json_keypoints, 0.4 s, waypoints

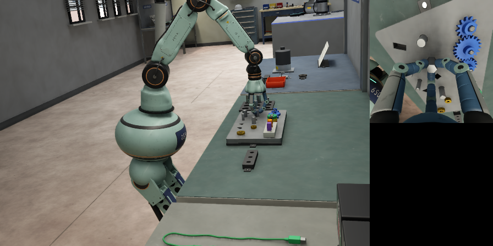R 406 97 37, -1 0 -100, 66 -75 -1, 16, tips 0 -15 146, 14 8 146, -14 8 146. Base. Camera 627 -1763 572, -28 92 -29, 96 26 -11
{"arm": {"points": [406.9, 97.3, 156.6, 394.0, 110.4, 36.7, 417.5, 83.8, 36.6], "thumb": [0.0, -15.3, 146.2], "index": [14.1, 8.0, 145.6], "middle": [-13.7, 7.7, 145.8]}, "base": [0.0, 0.0, 0.000]}

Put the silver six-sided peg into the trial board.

{"arm": {"points": [406.9, 97.2, 155.7, 388.7, 116.4, 35.8, 422.8, 77.8, 35.5], "thumb": [0.0, -24.3, 146.4], "index": [21.9, 12.1, 145.9], "middle": [-19.7, 11.3, 146.0]}, "base": [0.0, -0.1, 0.000]}
